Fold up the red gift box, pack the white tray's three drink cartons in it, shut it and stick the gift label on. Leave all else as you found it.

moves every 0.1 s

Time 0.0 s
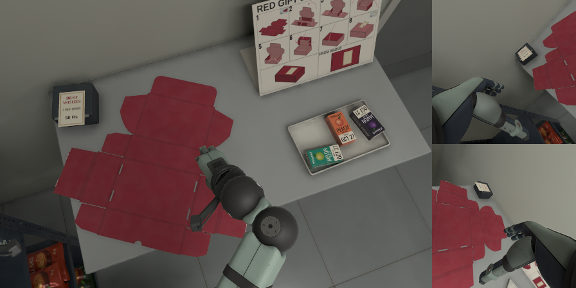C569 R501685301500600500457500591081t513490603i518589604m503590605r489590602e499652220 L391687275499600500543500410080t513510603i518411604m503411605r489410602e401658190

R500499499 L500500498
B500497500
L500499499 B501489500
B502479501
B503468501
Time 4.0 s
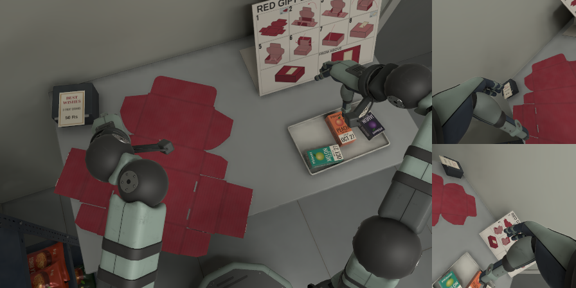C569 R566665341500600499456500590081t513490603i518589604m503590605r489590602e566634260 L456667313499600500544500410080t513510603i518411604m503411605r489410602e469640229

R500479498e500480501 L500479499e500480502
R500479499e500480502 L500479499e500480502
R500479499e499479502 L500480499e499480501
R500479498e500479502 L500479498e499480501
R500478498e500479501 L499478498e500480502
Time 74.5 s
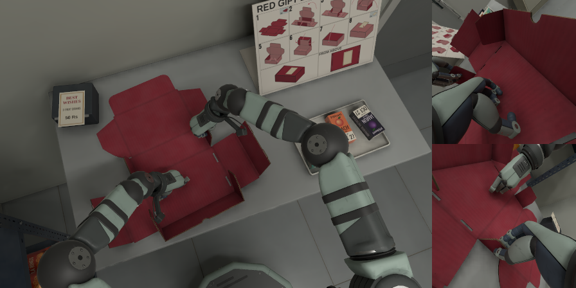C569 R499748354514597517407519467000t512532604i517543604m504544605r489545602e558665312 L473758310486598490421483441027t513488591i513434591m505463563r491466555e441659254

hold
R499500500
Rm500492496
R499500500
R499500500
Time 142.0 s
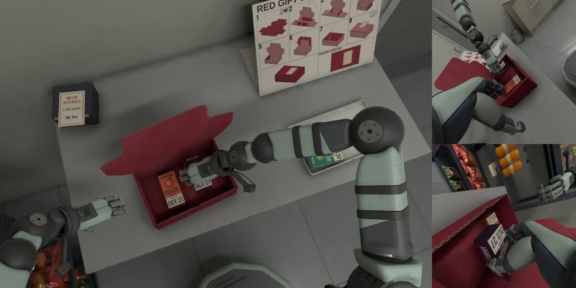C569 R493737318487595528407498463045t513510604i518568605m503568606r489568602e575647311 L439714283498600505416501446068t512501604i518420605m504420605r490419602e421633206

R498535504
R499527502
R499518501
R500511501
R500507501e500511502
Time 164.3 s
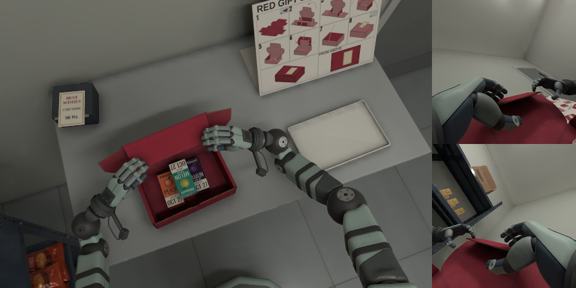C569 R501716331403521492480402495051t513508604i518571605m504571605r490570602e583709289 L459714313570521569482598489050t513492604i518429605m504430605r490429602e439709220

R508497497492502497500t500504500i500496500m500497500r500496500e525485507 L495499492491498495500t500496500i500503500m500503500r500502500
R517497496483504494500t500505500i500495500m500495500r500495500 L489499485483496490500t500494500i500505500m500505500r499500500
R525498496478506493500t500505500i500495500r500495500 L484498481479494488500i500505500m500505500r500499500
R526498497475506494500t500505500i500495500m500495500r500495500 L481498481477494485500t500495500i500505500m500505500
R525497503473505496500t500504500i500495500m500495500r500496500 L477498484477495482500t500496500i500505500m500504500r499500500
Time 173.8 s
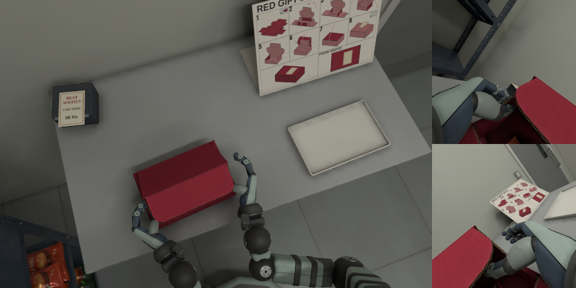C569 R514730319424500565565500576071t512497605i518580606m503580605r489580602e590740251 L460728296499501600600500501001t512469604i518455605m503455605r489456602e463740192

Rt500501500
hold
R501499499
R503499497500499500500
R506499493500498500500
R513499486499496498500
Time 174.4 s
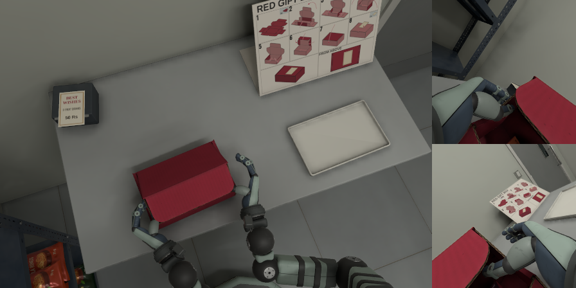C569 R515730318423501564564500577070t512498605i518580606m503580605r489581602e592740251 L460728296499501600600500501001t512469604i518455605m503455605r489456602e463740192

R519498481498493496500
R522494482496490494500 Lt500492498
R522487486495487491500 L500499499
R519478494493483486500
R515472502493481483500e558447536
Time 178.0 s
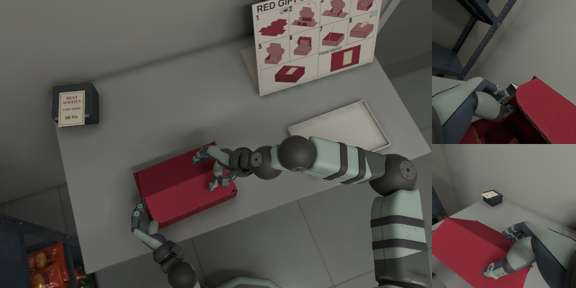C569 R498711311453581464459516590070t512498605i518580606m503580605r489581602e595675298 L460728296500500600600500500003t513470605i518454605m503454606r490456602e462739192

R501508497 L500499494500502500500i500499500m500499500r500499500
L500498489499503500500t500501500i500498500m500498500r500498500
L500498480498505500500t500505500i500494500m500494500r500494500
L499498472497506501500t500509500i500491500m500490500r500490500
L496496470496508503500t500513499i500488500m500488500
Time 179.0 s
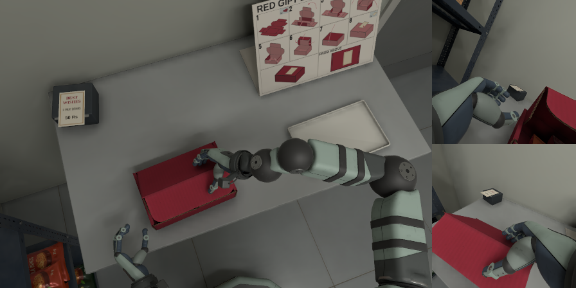C569 R498714311453581464460517590070t512498605i518580606m503580605r489582602e596677298 L453725278517515597596520481031t512483604i518440605m503440606r489439602e440726171

Rr500498500 L477488494497504519500
L479489494497504518500
L487493496498503511500
Rr500498501 L495497498
L500499499500500501500
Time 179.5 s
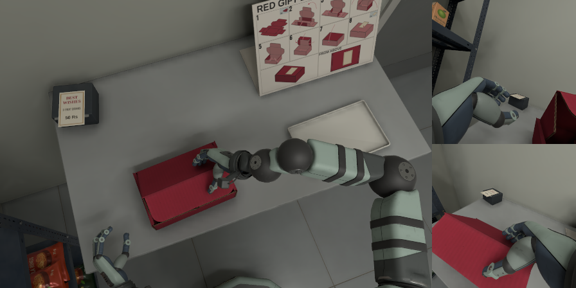C569 R498714311453581464460517590070t512498605i518580606m503580605r489582602e596677298 L445721276517524595588541474030t513482604i518440605m503440606r489439602e430714166

hold
hold
hold
R501506497507500503500t500501500i500499500m500499500r500499500e507512498
R501512495514501506500t500505500i500496500m500495500r500501500e513521495
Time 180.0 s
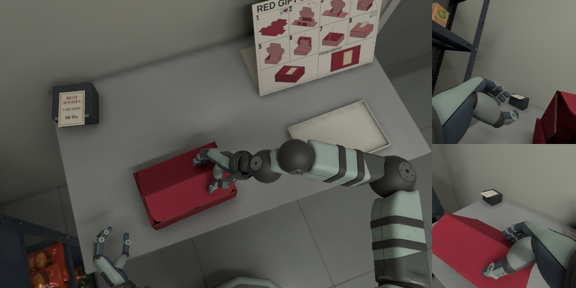C569 R498715311452581467460512591070t512498605i518580606m503580605r490581602e597678298 L445721276517524596587541474030t513482604i518440605m503440606r489439602e430715166

R502515493517501507500t500508500i500492500m500492500r500501500
R502513494516501507500t500499500i500490500m500489500
R502511496513501506500t500506501i500498500m500498500r500498500
R501507498510501505500t500507501r500499500
R500504500509501504500t500512500i500501500m500500499
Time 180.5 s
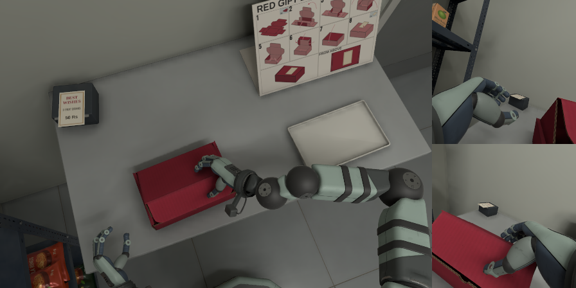C569 R498721309442581489461484591059t512502605i518573606m503575605r490581602e605688294 L445721275517524596587541474030t513482604i518440605m503440606r489439602e430715166

R499503501508500503500t500508500m500498500r500499500
R499502501507500503500
R500501501506500503500t500505500i500497500m500497500
R500501501504501502500m500497500r500499500
Rt500505500i500497500
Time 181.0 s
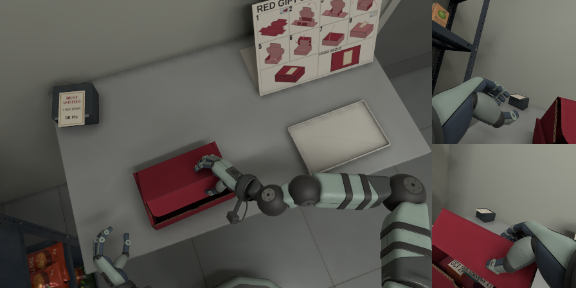C569 R498722310438579499463472588051t513508605i518571606m503573605r490580602e608691292 L445721276517524596587541474030t513482604i518440605m503440606r489439602e430715166

Rt500506500i500497500m500497500
Rr500499500
Rm500497500
Rt500506499i500499500
Rm500496500r500499500
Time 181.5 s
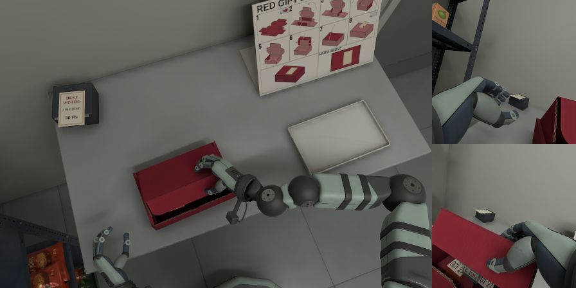C569 R498722310438579499463472588048t513510605i518568606m504572605r490579602e608692292 L445721276517524596587541474030t513482604i518440605m503440606r489439602e430715167

R501503496504499502500i500498499
R502510491510499505500t500506500i500497500m500495500e511524487
R503516487514500507500m500494500r500499500e511539479
R504519487516501507500t501505500m500494499
R504519491516501506500
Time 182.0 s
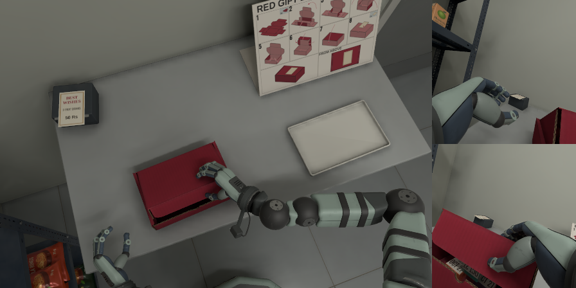C569 R499727307432572512465454582045t513512605i518568606m503572606r490578602e612704286 L445721276517524596587541474030t513482604i518440605m503440606r489439602e430715166

R503517493514501506500m500495499r500499500
R502512496509501504500
R502506498504501502500
R501502499t500503500r500499500
Rt499501500i500500499m500496500
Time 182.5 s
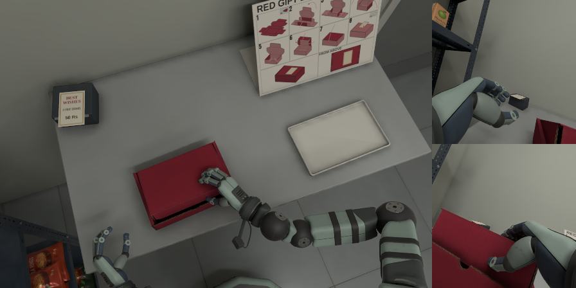C569 R500732305428566522469441574044t513512605i518567606m504571605r490577602e611712281 L445721275517524596587541474030t513482604i518440605m503440606r489439602e430715167

Rt499500500
Rt499500500m500497500
Rt499502499i500499500m500495499
Rt499505499i500498500r500499500 L501500500
hold
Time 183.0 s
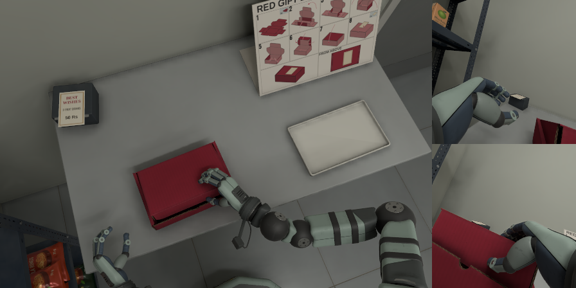C569 R500732305428566523469441574045t513512604i518567605m504571605r490576602e611712281 L445721276517524596587541474030t513482604i518440605m503440606r489439602e430715167

Rt500506500i500497500m500494499
Rt499505500m500495499
Rt499503500i500499500
Rt499502500
Rt499501500m500497500
R498499497497501496500t500501500m500499500
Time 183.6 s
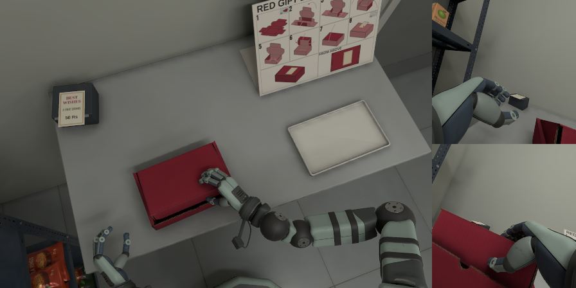C569 R500732305429567522469441575045t513511605i518566605m504571605r490576602e611712281 L445721276517524596587541474030t513482604i518440605m503440606r489439602e430715167

R496496494493502492500t500501500i500501500m500501500
R495495493491503491500t501500500r500501500
R495496492491503492500i500501500m500501500r500502500
R498499491491501494500t500499500i500501500m500501500r500502500
R502502491492500495500t500497500i500503500m500502500r500503500
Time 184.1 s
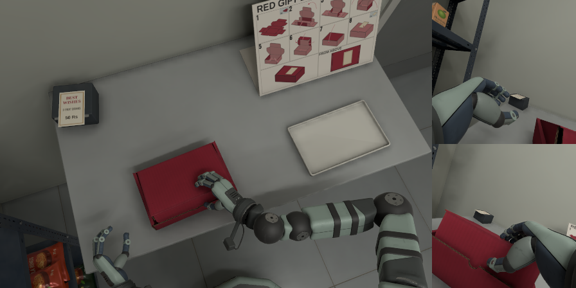C569 R498731302439578515465457583048t513511605i518568605m504575605r490578602e608707286 L445721276517524596587541474030t513482604i518440605m503440606r489439602e430715167

R504505492493500496500t500493500i500508500m500504500r500506500
R504507493493500497500t500490500i500511500m500507500r500509500
R503510494493500497500t500489500i500511500m499509499r500510500
R502512495494500498500m499507499r499509499
R502513497i499502500m499505500
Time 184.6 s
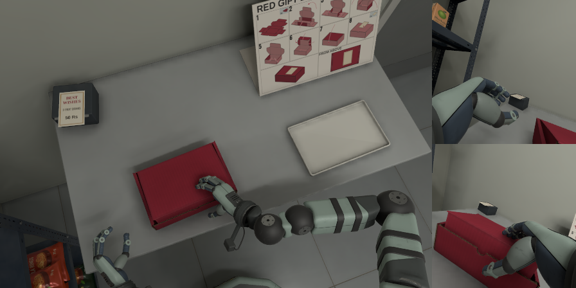C569 R499735299443582505464469588074t513498605i518582605m504588604r490593601e608705287 L445721276517524596587541474030t513482604i518440605m503440606r489439602e430715167

R502513498498500499500m499502500r499502500
R501512499m499499501r499499501 L501499500
R501510498r499498501e500507496
R501507499m498497501r499497501
Rm499496501r499497501
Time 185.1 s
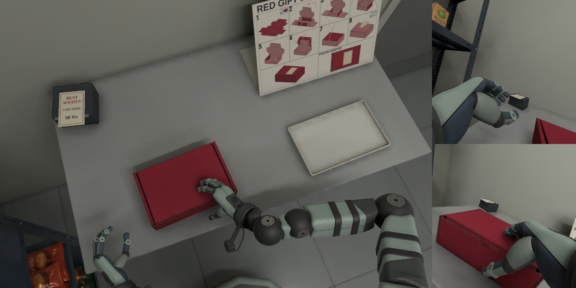C569 R500740298444583505464470588075t513497605i517581605m503588605r490594601e608707285 L445721276517524596587541474030t513482604i518440605m503440606r489439602e430715167

Rm499495501r499496501
Rm499495500r499495501
R500500499i500498500m499498500r499495501 Li500499500r500499500
R501488498t499504500i500494500m500496500r500493501
R504473499499499500500t499507500i500491500m500493500r500490500
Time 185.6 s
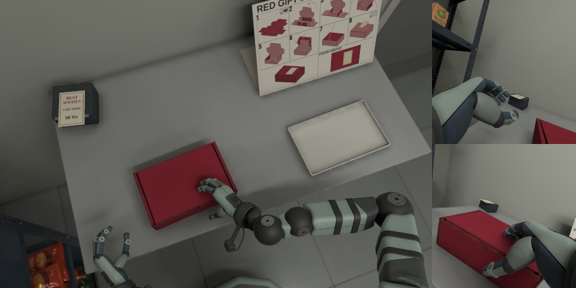C569 R500737298444583504463471588069t513499605i517577605m503584605r489587602e608707286 L445721276517524596587541474030t513482604i518439605m503440606r489438602e430715167

R515462505499499502500t500510500i500490500m501491500r500489500
R526461510498499503500t500511500i500490500m500489500r500489500e521473503
R524473508497500502500t500511500i500489500m500489500r500490500
R515486504498500501500t500510500i500495500m500489500r500489500
Rt500504500i500495500m500489500r500489500
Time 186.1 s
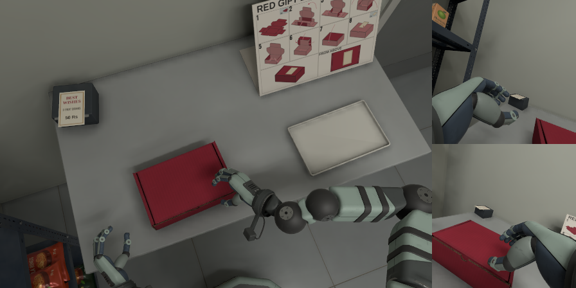C569 R509722302441581501464472589039t513515605i517564605m503568605r489570602e616696288 L445721276517524596587541474030t513482604i518439605m503440606r489438602e430715167

R501498500t500503500m500495500r500490500
Rt500502500m500495500r500495500
Rt500507499i500496500m500499500r500496500
Rt500500499i500499500r500499500
Rt500503499i500498500m500499500r500499500
Rt500498500i500501500m500498500
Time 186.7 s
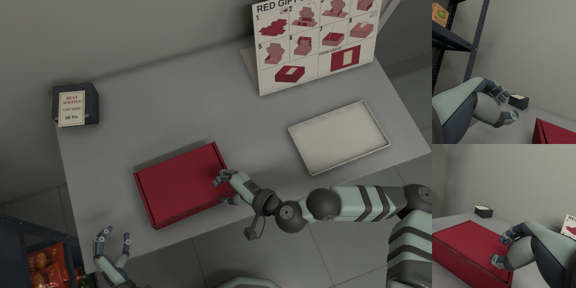C569 R509722302441581501464472589030t513519604i517560605m503563605r489562602e616695288 L445721276517524596587541474030t513482604i518439605m503440606r489438602e430715167

R501500499
hold
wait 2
B503501496
B513505482
B525509465
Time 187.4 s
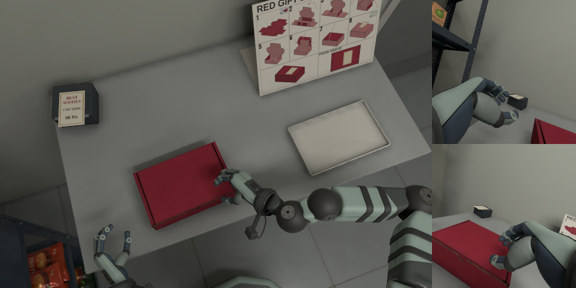C569 R509722303441581502465472589031t513518604i517560605m503561605r489562602e617695288 L445721277517524595587541474030t513482604i518439605m503440606r489438602e428715170

R498501503 B533512453
B532512455
B523509468
hold
hold
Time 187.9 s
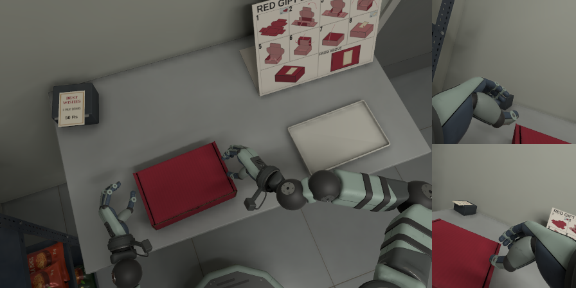C569 R514723320442581509477473594031t513518604i517560605m503561605r489562602e619695288 L447722303531525592583541461030t513482604i518439605m503440606r489438602e417715195

hold
hold
hold
hold
hold
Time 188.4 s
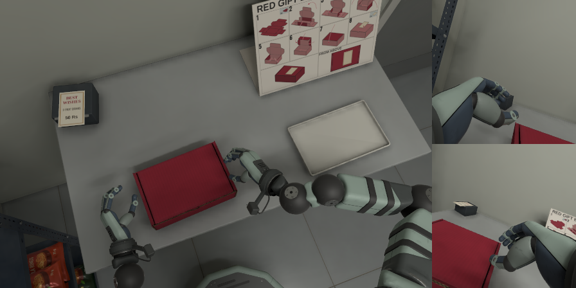C569 R515722318442581510477472593031t513518604i517560605m503561605r489562602e619695287 L448721301530525592583541462030t513482604i518439605m503440606r489438602e418715195

hold
hold
hold
L481498517496501511500
L461496534493502522500
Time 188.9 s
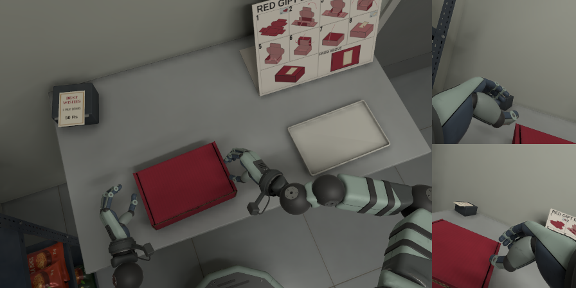C569 R515722317442581510477472593031t513518604i517560605m503561605r489562602e619695287 L446721303529528592580546461030t513482604i518439605m503440606r489438602e416713196

L451494540491502526500
L451495539491502526500e489483518
L452494539491502527500e493489521
L454495539490503527500e495491527
L454495540490503527500e497492532
